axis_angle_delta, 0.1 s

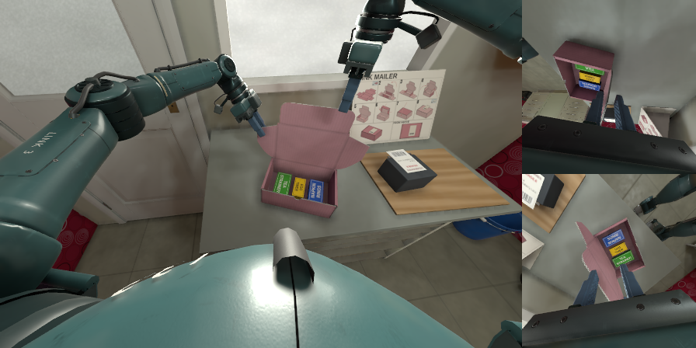R 527 -139 338, -2 1 -100, -93 37 2, 40. L 603 70 188, -11 -55 -83, 99 -15 -3, 20. Base. Head 7 49. Camera 107 10 534, 66 9 -75, 13 -99 0

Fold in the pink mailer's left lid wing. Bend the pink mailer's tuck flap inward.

right position: 2.7 -0.2 -0.2; rotation: 0.00 0.00 1.00 8.8
left position: 0.0 0.0 0.0
base: 0.0 0.0 0.0
head: 0.1 0.0
